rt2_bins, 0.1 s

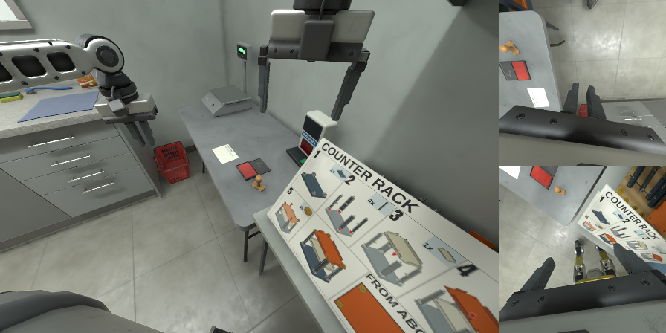R 404 2 386, 0 0 -100, 0 -100 0, 110. L 432 396 233, 0 0 -100, -44 90 0, 16. Base. Camera 120 19 510, 70 17 -69, 23 -97 0

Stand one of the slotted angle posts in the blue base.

0 128 128 128 128 128 128 0 128 128 128 128 128 128 217 128 128 117
